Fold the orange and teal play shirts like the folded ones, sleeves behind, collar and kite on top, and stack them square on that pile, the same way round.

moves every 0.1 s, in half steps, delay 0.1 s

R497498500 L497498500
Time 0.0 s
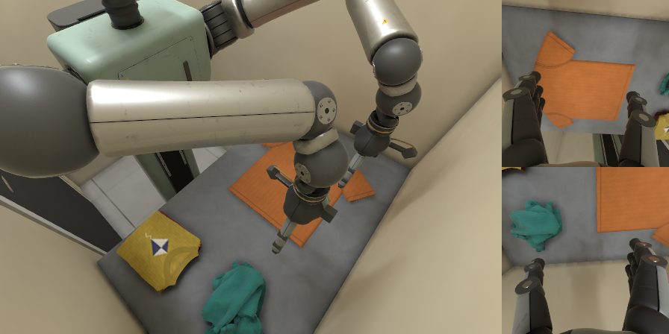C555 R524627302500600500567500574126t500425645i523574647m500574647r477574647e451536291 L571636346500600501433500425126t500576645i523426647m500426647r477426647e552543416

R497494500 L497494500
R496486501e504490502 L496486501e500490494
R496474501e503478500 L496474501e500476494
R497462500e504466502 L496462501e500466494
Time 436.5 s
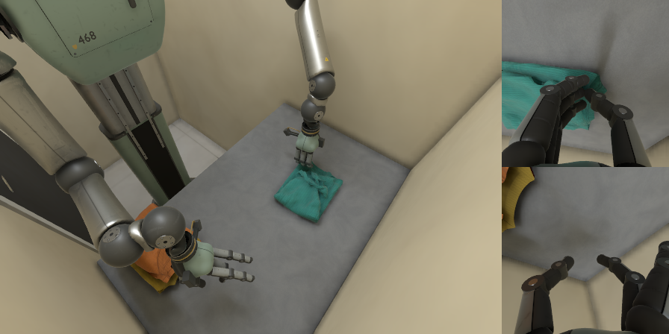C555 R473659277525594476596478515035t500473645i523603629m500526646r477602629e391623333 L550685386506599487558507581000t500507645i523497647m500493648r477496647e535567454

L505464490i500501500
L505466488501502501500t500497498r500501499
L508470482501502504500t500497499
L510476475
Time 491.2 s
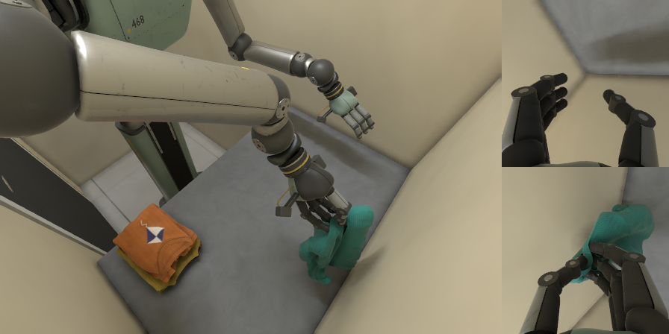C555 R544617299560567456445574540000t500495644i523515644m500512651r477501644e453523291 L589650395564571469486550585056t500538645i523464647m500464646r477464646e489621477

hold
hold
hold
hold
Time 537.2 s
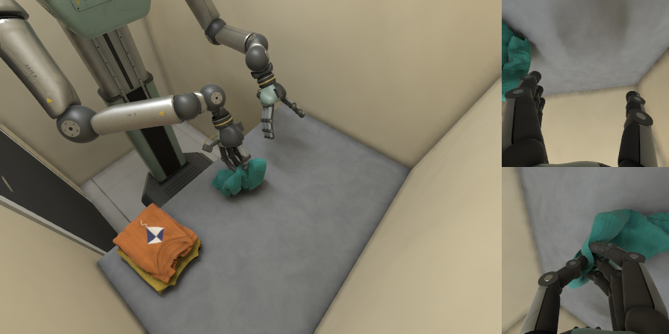C555 R491658363534584457433553552000t500495644i523515644m500512651r477501644e385611365 L528653403541579454582489556126t500576645i523426647m500426647r477426647e464620506

R478498517 B514500500
R478498520 B515500500
R475498523 B515500500
R475498523 B516500500
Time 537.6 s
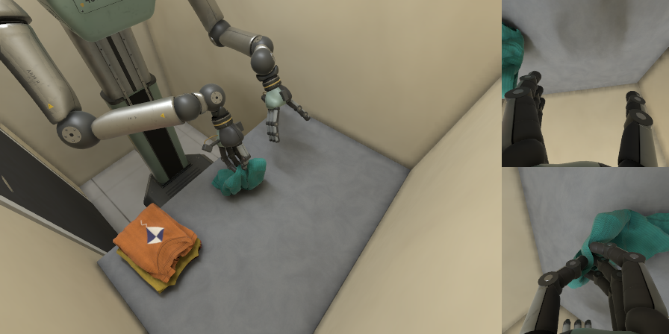C555 R491658363534584457433553552000t500495644i523515644m500512651r477501644e386612361 L533653399541579454582489556126t500576645i523426647m500426647r477426647e468620502

R475498523 B516500500
R475500523 B516500500
R473500521 B516500500
R473498521 B517499500
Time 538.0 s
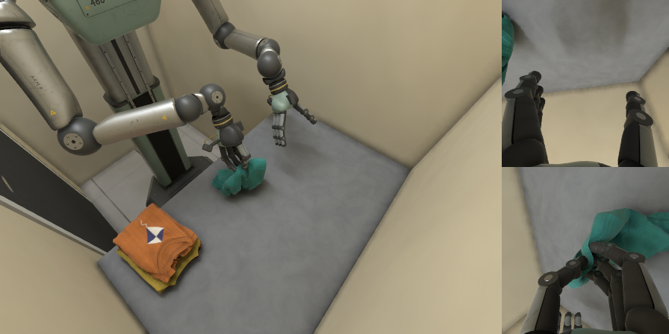C555 R491658363534584457433553552000t500495644i523515644m500512651r477501644e388613357 L538653395541579454582489556126t500576645i523426647m500426647r477426647e473620497

R475498523 B516499500
R476498521 B516500500
R475498520 B515500500
R478498520 B514500500
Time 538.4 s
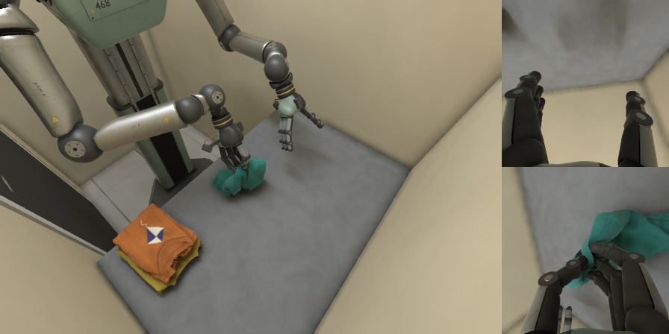C555 R491658362534584457433553552000t500495644i523515644m500512651r477501644e390614351 L543653390541579454582489556126t500576645i523426647m500426647r477426647e479620492

R479500519 B513500500
R481498517 B512500500
R482500516 B511500500
R484498512 B510500500
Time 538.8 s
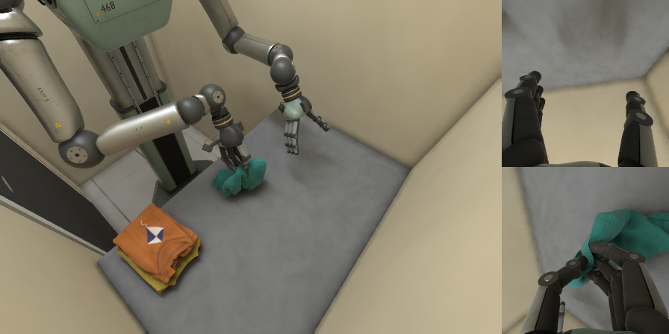C555 R491658363534584457433553552000t500495644i523515644m500512651r477501644e392615347 L547653386541579454582489556126t500576645i523426647m500426647r477426647e483620488

R485498510 B508500500
R490498509 B506500500
R491498508 B505500500
R493498507 B504500500
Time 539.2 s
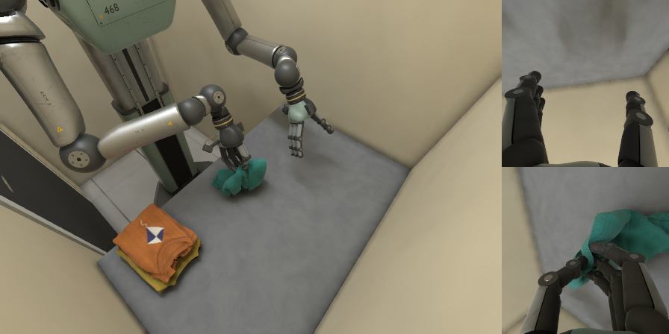C555 R492658362534584457433553552000t500495644i523515644m500512651r477501644e393615344 L550653383541579454582489556126t500576645i523426647m500426647r477426647e485620486

R494498502
hold
hold
hold
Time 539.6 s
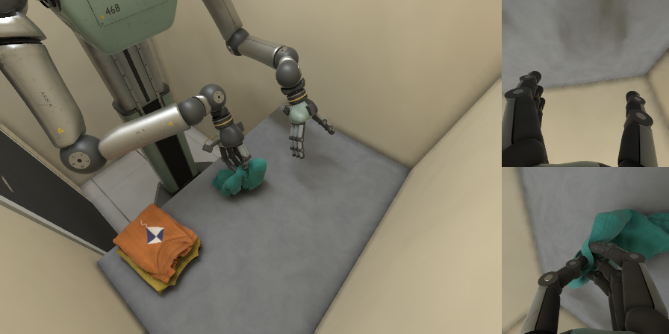C555 R492658362534584457433553552000t500495644i523515644m500512651r477501644e394615344 L550653383541579454582489556126t500576645i523426647m500426647r477426647e486620485

hold
hold
hold
R506504492504500502500
R515508481507502505500
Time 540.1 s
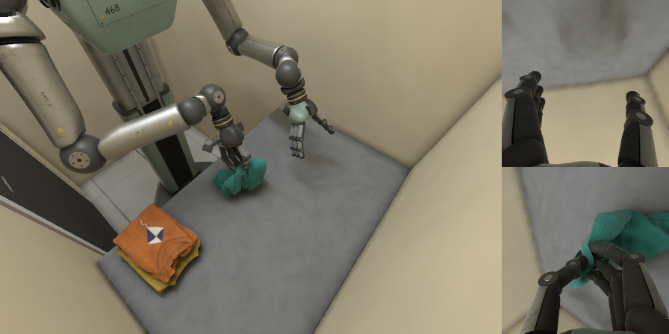C555 R492658362534584457433553552000t500495644i523515644m500512651r477501644e394615344 L550653383541579454582489556126t500576645i523426647m500426647r477426647e486620485

R521512476508502506500
R526514475510502505500
R527518473510502505500
R526520469511502506500
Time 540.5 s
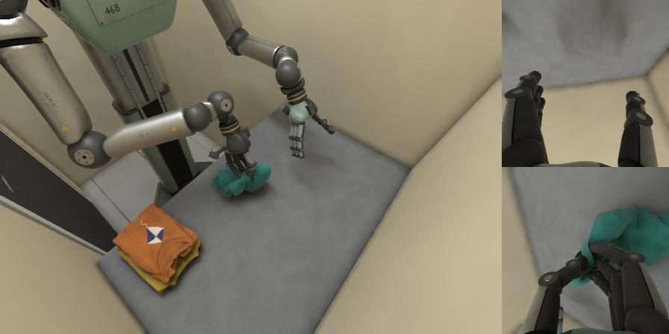C555 R496661358530588462432547556000t500495644i523515644m500512651r477501644e395618350 L550653383541579454582489556126t500576645i523426647m500426647r477426647e486620485

R526522469512502508500
R526524472512502508500
R527524473511502506500
R529526472511502506500
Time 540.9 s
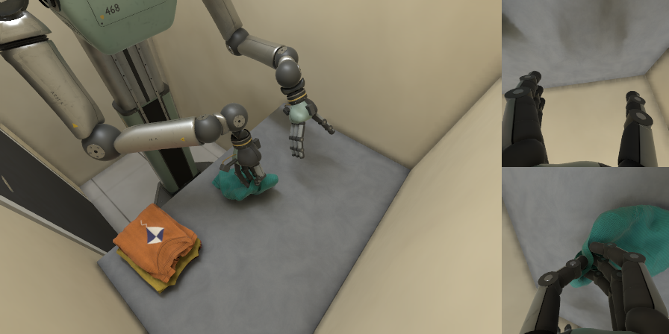C555 R502666351524592470430537561000t500495644i523515644m500512651r477501644e400619358 L550653383541579454582489556126t500576645i523426647m500426647r477426647e486620485

R526528472511502506500
R524530473511500506500
R521532476510500505500
R520532477510502505500
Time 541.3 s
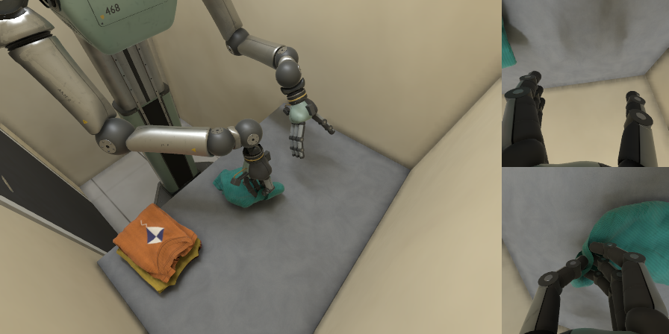C555 R509673346518596478429528564000t500495644i523515644m500512651r477501644e409617361 L550653383541579454582489556126t500576645i523426647m500426647r477426647e486620485

R518530481510500505500
R517528483508500503500
R515528484508500503500
R509524486507500502500
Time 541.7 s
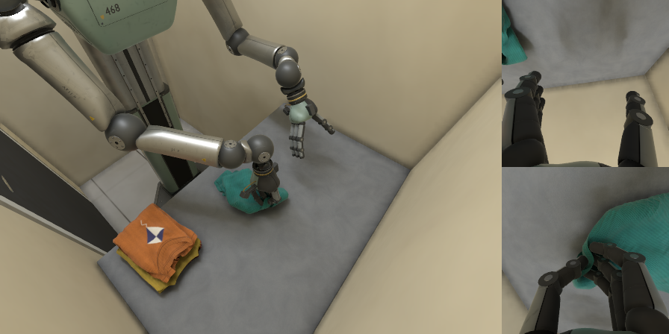C555 R513680341514598485428521566000t500496644i523515644m500512651r477501644e417613360 L550653383541579454582489556126t500576645i523426647m500426647r477426647e486620485

R505512493504500502500
hold
hold
hold
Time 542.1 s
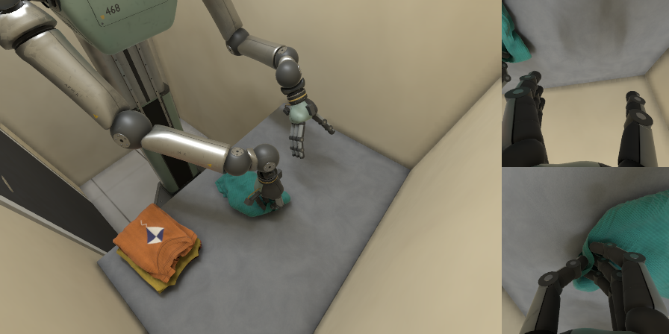C555 R515684340512599488428517567000t500496644i523515644m500512651r477501644e421610359 L550653383541579454582489556126t500576645i523426647m500426647r477426647e486620485

hold
hold
R497500497
hold
hold
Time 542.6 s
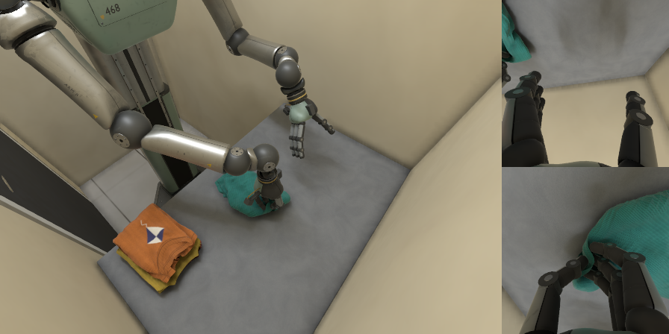C555 R515684340513599488428517567000t500496644i523515644m500512651r477501644e421610359 L550653383541579454582489556126t500576645i523426647m500426647r477426647e486620485

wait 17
Rt500511495i500500501m500481492r500500499
R499498499t500498499i500505502m500493495r500510502
R500500497t500481501i500512502m500512497r500523503
Rt500473501i500514502m500514497r500521502
R499500499t500472501i500511501m500518497r500521501
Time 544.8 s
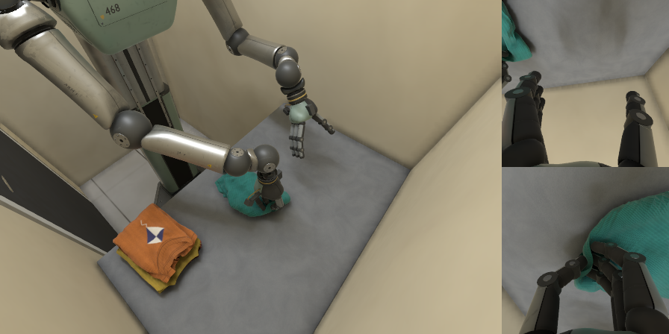C555 R515684339513599488428517567003t500492644i523520646m500513649r477509646e421610359 L550653383541579454582489556126t500576645i523426647m500426647r477426647e486620485

R500500497t500483500r500513500
R500502497t500493500
Rm500503500
R500500500
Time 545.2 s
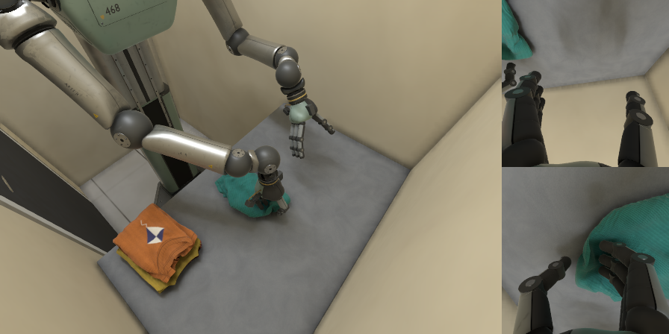C555 R516685339512599488428517567044t500468645i523530647m500530646r477529647e422609359 L550653383541579454582489556126t500576645i523426647m500426647r477426647e486620485

R501500499499500499500
hold
R499500499
hold
